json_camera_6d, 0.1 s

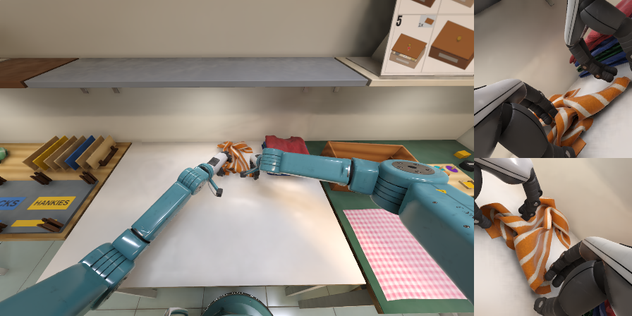R 75 65 678, -1 67 74, -11 -74 67, 28, tips 15 25 125, 21 68 125, 4 68 125. L -48 38 699, 22 28 94, -38 91 -18, 46, tips 15 -16 124, 21 -77 126, 4 -78 126. Base. Head 0 46. Camera 1338, 0 -70 -72
{"right": {"position": [0.075, 0.065, 0.678], "rotation": [-0.994, 0.076, -0.080, -0.110, -0.737, 0.667], "gripper": 0.028, "thumb": [0.015, 0.025, 0.125], "index": [0.021, 0.068, 0.125], "middle": [0.004, 0.068, 0.125]}, "left": {"position": [-0.048, 0.038, 0.699], "rotation": [0.899, 0.315, -0.303, -0.379, 0.907, -0.183], "gripper": 0.046, "thumb": [0.015, -0.016, 0.124], "index": [0.021, -0.077, 0.126], "middle": [0.004, -0.078, 0.126]}, "base": [0.000, 0.000, 0.000], "head": [-0.001, 0.799]}

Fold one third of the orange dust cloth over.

{"right": {"position": [0.074, 0.070, 0.685], "rotation": [-0.994, 0.079, -0.077, -0.110, -0.718, 0.688], "gripper": 0.028, "thumb": [0.015, 0.025, 0.125], "index": [0.021, 0.068, 0.126], "middle": [0.004, 0.068, 0.125]}, "left": {"position": [-0.048, 0.039, 0.700], "rotation": [0.899, 0.315, -0.304, -0.380, 0.907, -0.183], "gripper": 0.050, "thumb": [0.015, -0.012, 0.125], "index": [0.021, -0.076, 0.126], "middle": [0.004, -0.077, 0.126]}, "base": [0.000, 0.000, 0.000], "head": [-0.001, 0.796]}
